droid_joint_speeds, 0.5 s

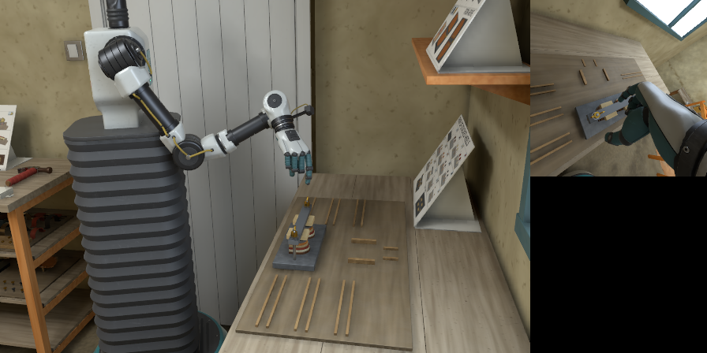R joints 25 -1 91 -37 -100 59, 500 -320 990, 0 0 -100, 34 -94 1, 47, tips 14 4 124, 17 89 125, 7 43 74, -10 40 66, -21 39 59. Torso joints 440. Base. Camera 262 -1741 1486, 9 94 -32, 99 -11 -4

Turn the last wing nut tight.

[-0.10, -0.10, 0.36, -0.14, -0.19, -0.18, 0.51, 0.000, 0.000, 0.000, -0.002, 0.000, 0.001, 0.000, 0.000, 0.000, 0.000, 0.000, 0.000, 0.000, 0.000, 0.000, 0.000, 0.000, 0.000, 0.000]
